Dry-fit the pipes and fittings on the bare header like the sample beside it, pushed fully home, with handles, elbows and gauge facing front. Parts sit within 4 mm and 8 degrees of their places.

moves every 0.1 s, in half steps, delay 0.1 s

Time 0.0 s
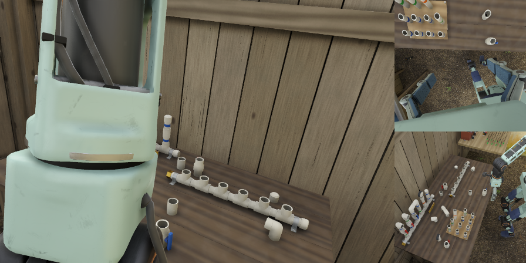C522 R446565382500600499599500489138e487464311

hold
B501502498
B505506494
B510512488
B515518481
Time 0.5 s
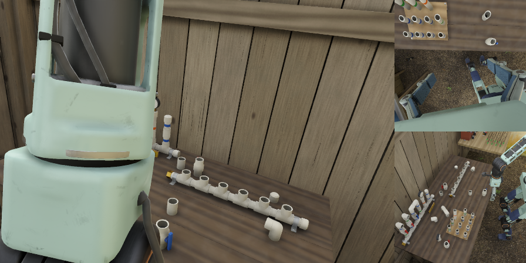C522 R446565384500600500599500488138e486464312

B519523476
B523527472
B526530468
B528532465
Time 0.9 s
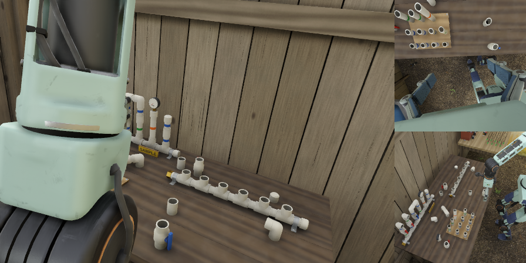C522 R445565397500600499598500480138e480464321

B529533464
B529534464
B528533465
B526531467
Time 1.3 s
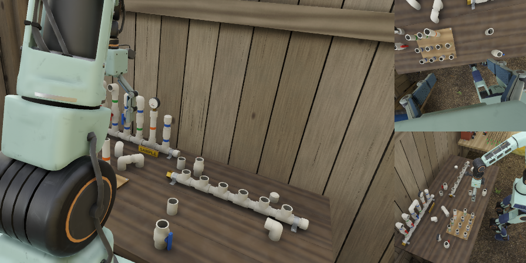C522 R446565416500600499595500469138e473464336

B525528470
B521525474
B517520479
B512515484
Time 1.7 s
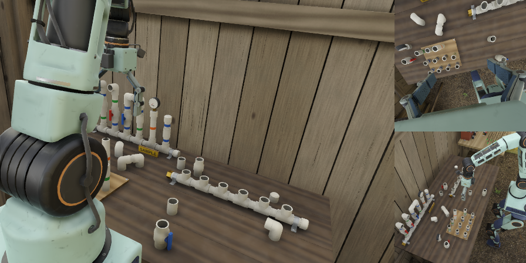C522 R448565431500600499592500461138e467464350

B508509490
hold
hold
hold
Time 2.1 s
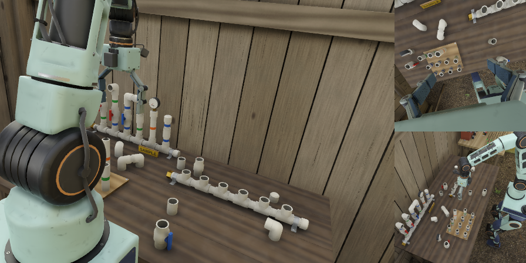C522 R449565435500600499591500459138e466464355

hold
hold
hold
R490496500
R474498499500500500492
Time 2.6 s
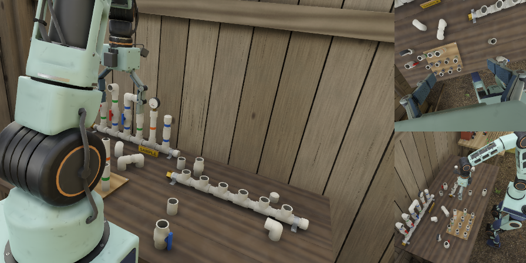C522 R449565435500600499591500459138e466464355

R450518500
R432544501500500500460
R418560501500500500461
R414566500500500500460
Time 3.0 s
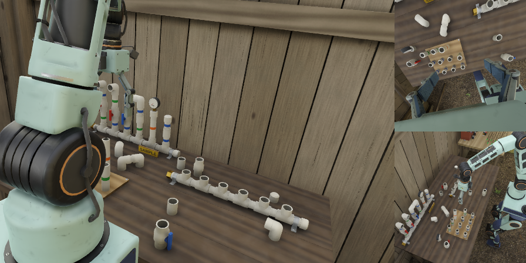C522 R439569435500600499591500459120e464465358

R414568500500500500460
R416566499500498500460
R414566500500498502469
R416566499
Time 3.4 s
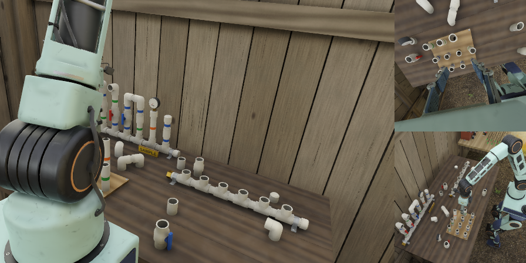C522 R420584435501600498591498459063e460471371

R416568499
R418566499502500500500
R418568499
R426566501
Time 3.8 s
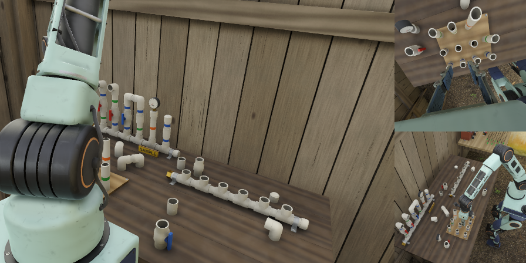C522 R402599435501600498591498459046e450479383

R450554500
R472542499
R488526500
R496516500
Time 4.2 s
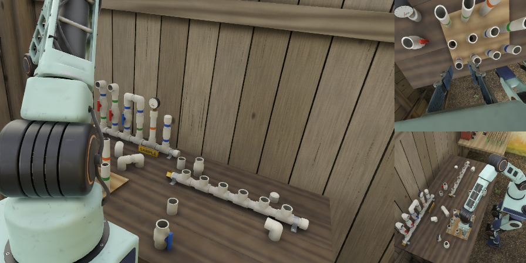C522 R390611435501600499591498459046e441487390

R500506500
hold
hold
R498500496498500500500
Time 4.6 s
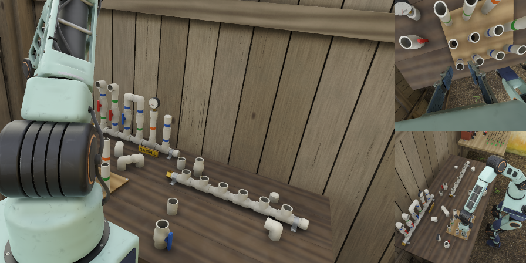C522 R389613435501600499591499459046e440488391

R494504492496498500500
R496516494e500512512
R498530498e499518516
R500544500
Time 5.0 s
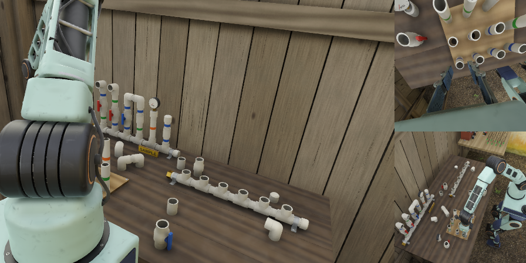C522 R388615434501600497592498460046e440489392

R500550500
R500540500
R500522500500500500467
R500506500
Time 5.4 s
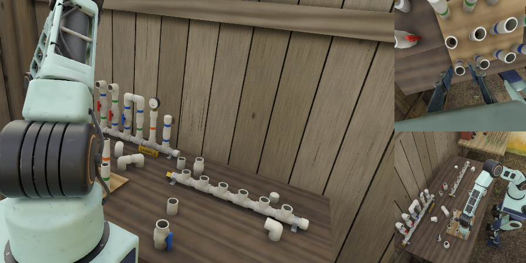C522 R388624434501600497592498460046e438494396

R500498500
R500496500
R500492500
R500472500
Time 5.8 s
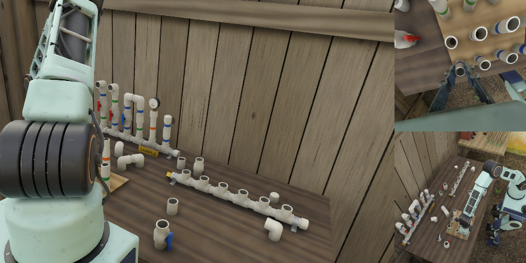C522 R388625434501600497592498460026e438495396

R502448500
R512424500
R526408501500502500500
R550410502
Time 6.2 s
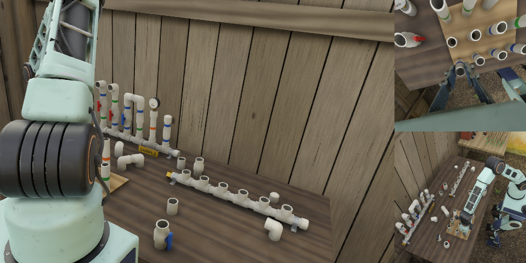C522 R389614434501600498592498460025e441488391

R570424503
R588446504498502500500
R600462506498504498500e557470468
R606478506500504498500
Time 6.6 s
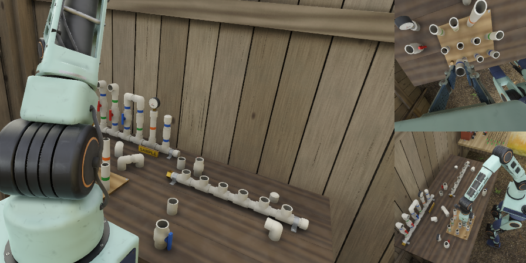C522 R404597435500600498591499459025e452478381

R606488506
R606494506500502500500
R608500506500504498500
R610502505
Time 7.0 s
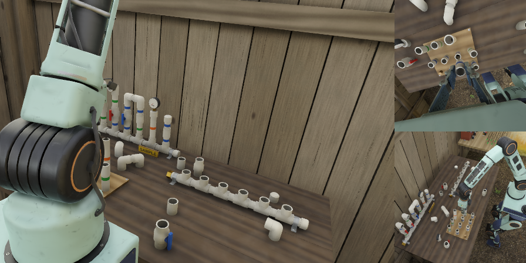C522 R427594436500600498590499457025e463473374

R608500506500502498500
R608500506
R610500505500504498500
R610500505
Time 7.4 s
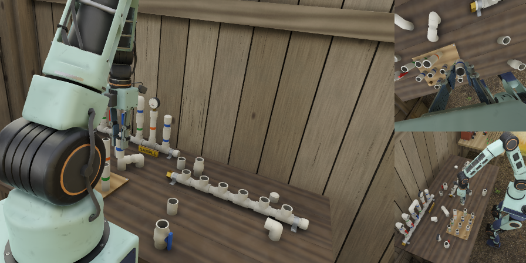C522 R451594437501600498589499455025e471471370

R610498505500504500500e544504490
R610500505
R608500506500502498500
R606500506500502498500
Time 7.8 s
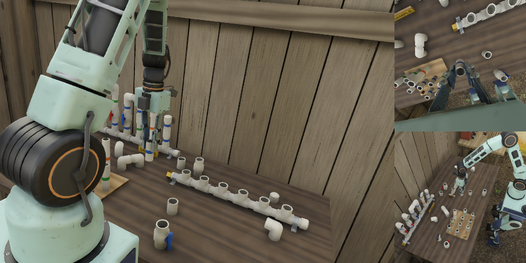C522 R476594438500600498588499453025e480472368

R608500504500504498500
R610500505
R610500505500502498500
R608500506500504498500
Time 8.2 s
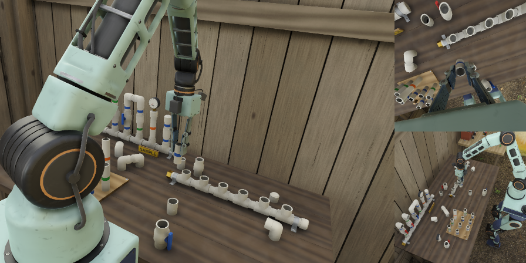C522 R500594439500600498587498451025e488475368

R608500506
R610504503e552530504
R606512504502502500500
R592530504
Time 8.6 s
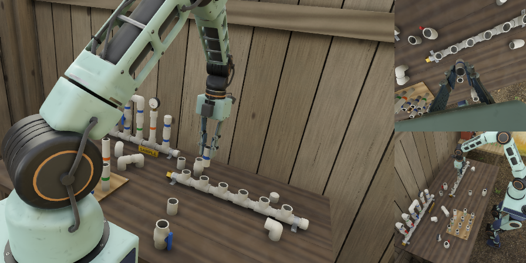C522 R524594440501600497586498449025e499481369

R576548505500502498500
R546554504
R520548501
R504530500
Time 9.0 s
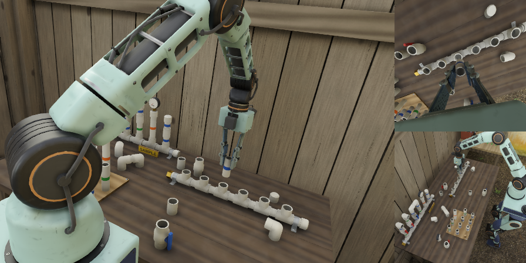C522 R540603440500600497585499448025e508490373

R498516500
R498508500
R500502500
hold
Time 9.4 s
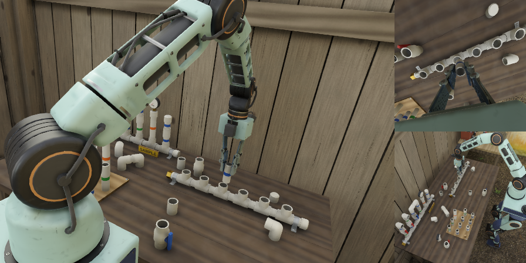C522 R541608440501600498585498448025e509491374

hold
R494500508
R491502514498500502500
R492512510
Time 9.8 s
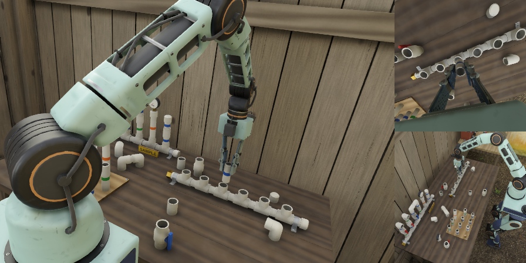C522 R540608442501600497586498448025e509492374

R498524504
R500528500
R500526500
R500526500
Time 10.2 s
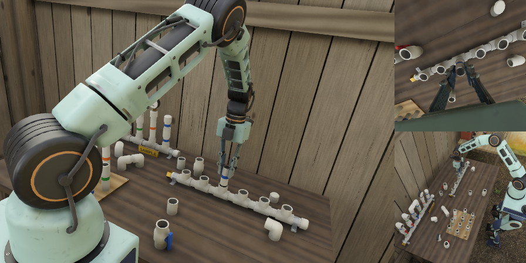C522 R540613442500600497585498448025e510494377

R500526500
R500522500
R500514500
R500508500
